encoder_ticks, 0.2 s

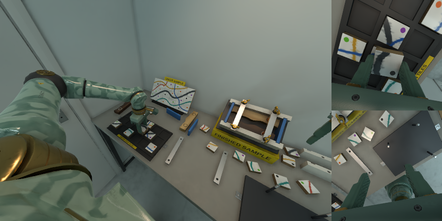R joints 127 38 -108 96 -101 109 -138, 478 -193 306, 0 1 -100, -39 -92 0, 64. L joints 109 73 -125 107 -115 80 -68, 405 411 63, -1 -1 -100, -98 -21 1, 45. Torso joints 358. Base. Head 36 39. Camera 128 50 545, 63 45 -63, 58 -81 0
3490,2482,822,3140,902,3287,479,64,3285,2884,624,3269,735,2955,1280,45,358,0,0,2048,2453,2493

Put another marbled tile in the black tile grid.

3486,2482,821,3141,901,3284,481,64,3230,2914,676,3180,748,2958,1076,35,360,0,0,2048,2453,2493
